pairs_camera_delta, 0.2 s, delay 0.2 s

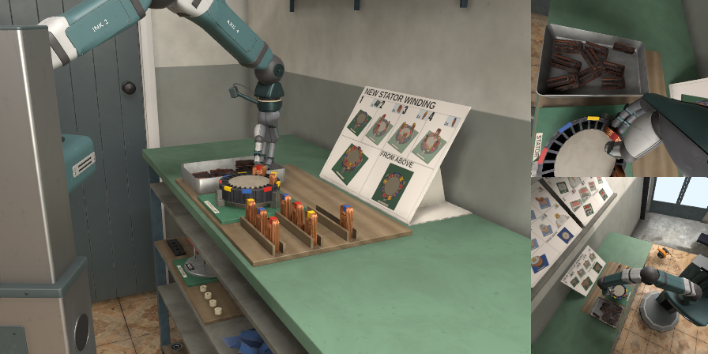R -14 -36 1345, -20 93 -31, 28 35 89, 26, tips 15 26 124, 24 67 125, 6 67 125. Base. Camera 462, -1 -96 -29

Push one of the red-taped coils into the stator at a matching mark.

position x=+6 y=-1 z=+12 grip=-1 thumb thumb_x=+0 thumb_y=+0 thumb_z=+0 index index_x=+0 index_y=+0 index_z=+0 middle middle_x=+0 middle_y=+0 middle_z=+0 | base forward=+0 left=+0 turn_left=+0.0
